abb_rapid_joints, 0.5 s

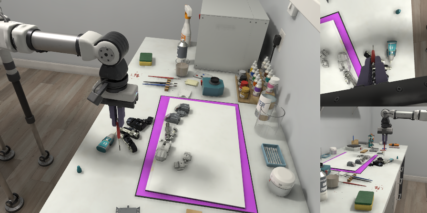R joints 52 99 -97 49 -79 91 88, 846 -315 141, 0 -1 -100, -100 3 0, 8. Torso joints 558. Camera 1045 -841 611, -12 79 -60, 98 17 3
MoveAbsJ [51.5,99.1,-96.6,48.5,-79.4,91.0,88.2], vmax, fine, tool0;
g_MoveTo 8.3;
Set_torso [558.1];

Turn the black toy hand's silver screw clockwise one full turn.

MoveAbsJ [50.0,99.8,-93.9,51.8,-80.2,92.5,40.4], vmax, fine, tool0;
g_MoveTo 0.0;
